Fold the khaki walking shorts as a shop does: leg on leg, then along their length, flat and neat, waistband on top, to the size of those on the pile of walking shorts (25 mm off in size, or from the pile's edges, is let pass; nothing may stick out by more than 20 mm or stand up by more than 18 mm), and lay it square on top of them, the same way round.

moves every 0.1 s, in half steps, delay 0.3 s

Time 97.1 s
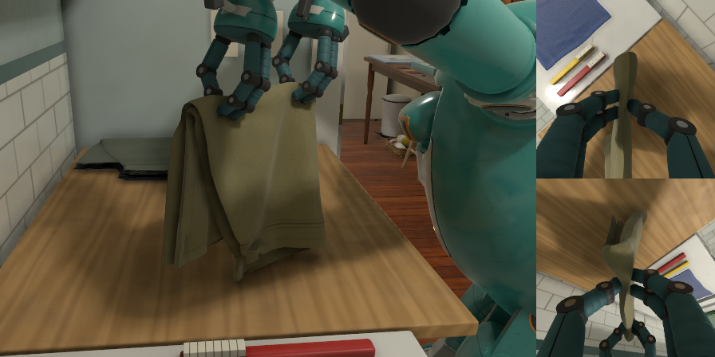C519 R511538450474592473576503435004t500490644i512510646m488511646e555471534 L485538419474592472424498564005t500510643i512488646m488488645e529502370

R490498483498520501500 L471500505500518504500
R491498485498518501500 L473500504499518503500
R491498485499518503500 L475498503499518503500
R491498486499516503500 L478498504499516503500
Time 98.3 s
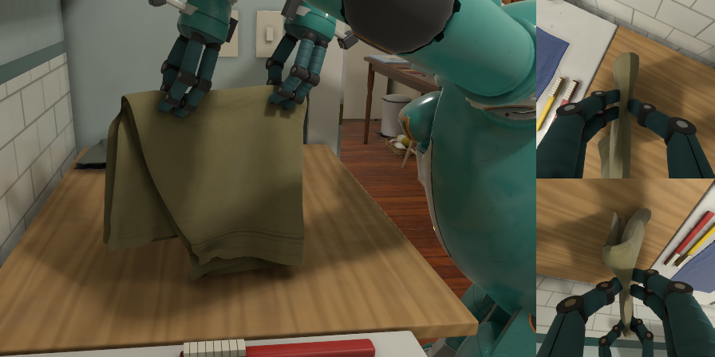C519 R505538440461591483548504412004t500490644i512510646m488511646e559470517 L469537421462591483453497588005t500510643i512488646m488489645e528503370

hold
hold
hold
hold
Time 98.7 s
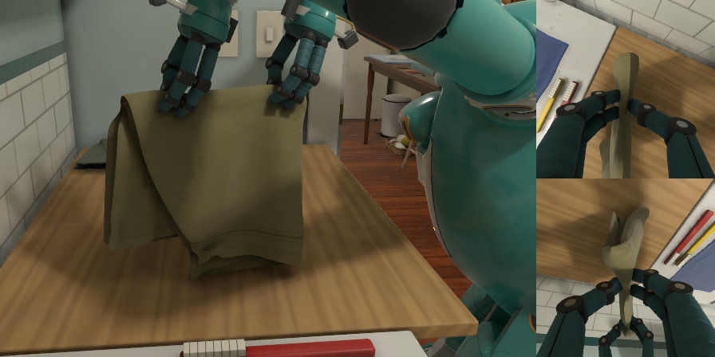C519 R505538441461591483547503412004t500490644i512510646m488511646e559470517 L469537421461590483453497588005t500510643i512488646m488489645e529502370

hold
hold
hold
hold
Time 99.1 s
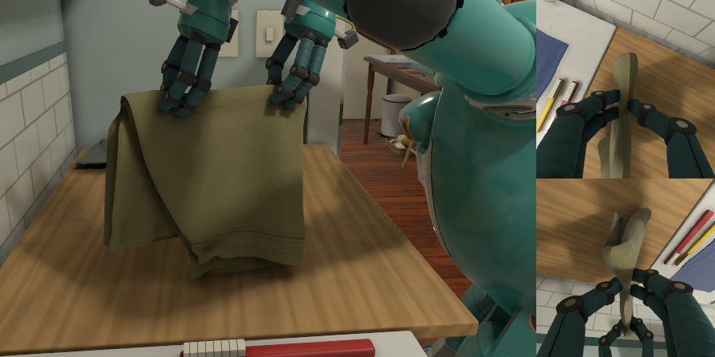C519 R505537440461591483547503412004t500490644i512510646m488511646e559470517 L469537421461590483453497588005t500510643i512488646m488489645e529502370

hold
hold
hold
hold
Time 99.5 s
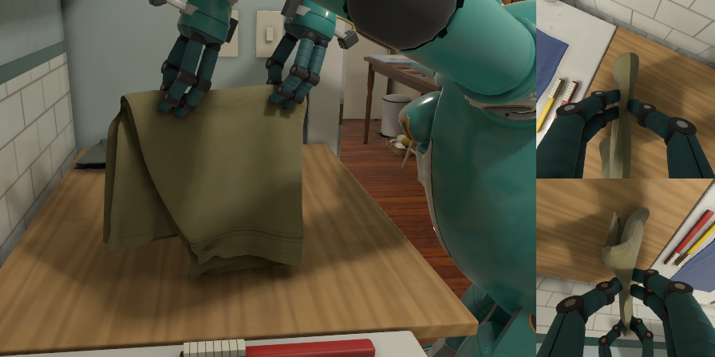C519 R505537440461591483547503412004t500490644i512510646m488511646e559470517 L469537421461590483453497588005t500510643i512488646m488489645e529502370

hold
hold
hold
hold
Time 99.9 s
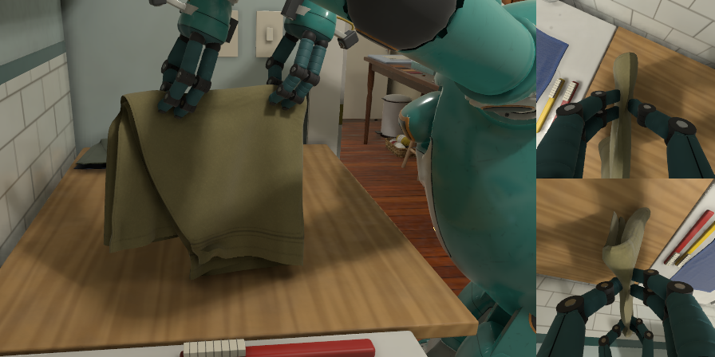C519 R505538440461591483547503412004t500490644i512510646m488511646e559470517 L469537421461590483453497588005t500510643i512488646m488489645e529502370

hold
B502498496
B506492487
B512485475
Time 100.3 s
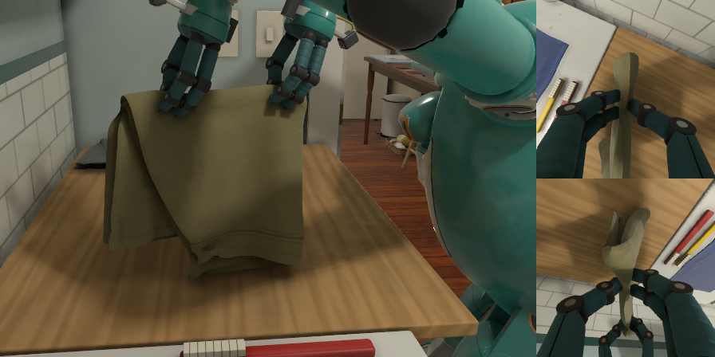C519 R505538440461591483547503412004t500490644i512510646m488511646e559470517 L469537421461590483453497588005t500510643i512488646m488489645e529502370

B518478463
B523472453
B525468447
B526466444
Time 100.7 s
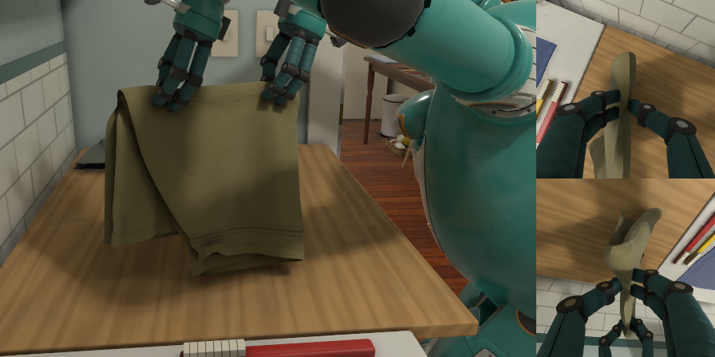C519 R502538447460591485544504410004t500490644i512510646m488511646e559470522 L466537430460590485456496590005t500510643i512488646m488489645e523502377

B526466443
R504498503 B525469447
B522472453
B518478462
